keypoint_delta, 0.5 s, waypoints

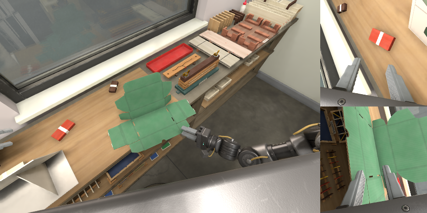R 118 668 308, -82 25 51, -14 -96 23, 32. L -590 543 223, 35 71 62, -19 70 -69, 46. Base. Head -11 56. Camera 736, 0 83 56, 100 0 0

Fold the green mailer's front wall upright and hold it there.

R449568504492477504499474496 L500501500499499500499499500 B500500500
